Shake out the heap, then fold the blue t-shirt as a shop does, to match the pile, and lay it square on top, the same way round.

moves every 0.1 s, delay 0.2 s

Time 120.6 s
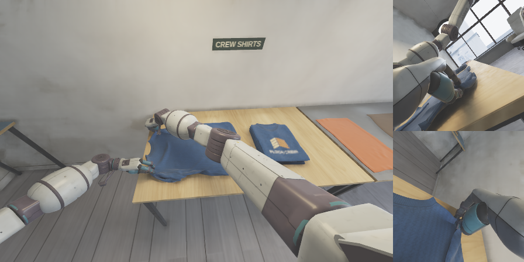C545 R420673434505592538404494526000t521553651i531568655m506567652e522594333 L429672348563577512423564495000t522447651i530429655m506434653e347603248 E495545

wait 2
Rt503511496i498489495m500499499 Lt501489496i499512496m501501499
Rt501498500i499499498m500503501 Lt500501500i500503499m500496501
Rt501491502i499504500m500506502 Lt500509502i500498500m500493502
Rt501489503i500504500 Lt500510502i500497500
Rt501490503i500505501 Lt500510502m500495501
Rt500495501m500503500 Lt500504501m500498500
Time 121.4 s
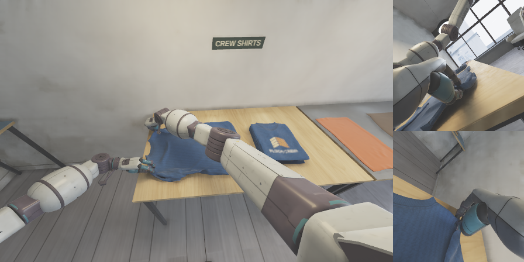C545 R420673434505592538404494526008t521544653i530572654m506573654e522594333 L429672348563577512423564495008t522455653i530427655m506427655e347603248 E495545

Rt500496500i500504500m500504500 Lt500505500i500496500m500496500
Rm500504500 Lt500503500
hold
hold
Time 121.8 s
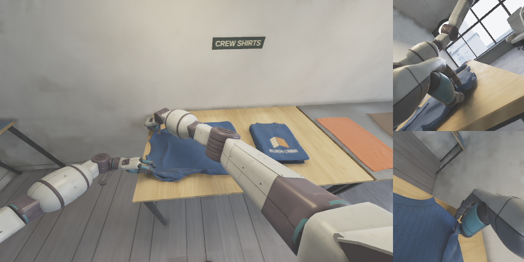C545 R420673434505592538404494526017t521539653i530577654m506577654e522594333 L429672348563577512423564495018t521461653i530423655m506423655e347603248 E495545

hold
Rt500498500i500502500m500502500 Lt500501500i500499500m500499500
Rt500496500i500504500m500504500 Lt500504500i500496500m500496500
hold
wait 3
